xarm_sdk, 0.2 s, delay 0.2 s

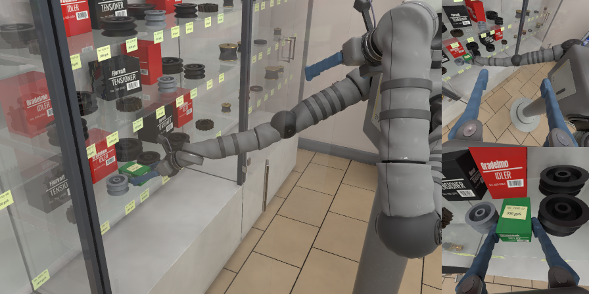R 880 -205 826, 81 -28 -51, -32 -95 1, 72. L 316 158 1331, 16 -83 -54, -98 -18 -1, 124. Camera 595 1023 1583, -1 -89 -46, -100 1 1
right.set_servo_cartesian([879.5, -205.1, 825.8, 179.3, -59.0, -18.1])
right.set_gripper_position(496)
left.set_servo_cartesian([315.5, 158.1, 1331.2, -178.8, -57.5, -80.6])
left.set_gripper_position(850)

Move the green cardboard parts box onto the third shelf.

right.set_servo_cartesian([853.5, -190.1, 845.8, 179.5, -59.0, -18.3])
right.set_gripper_position(429)
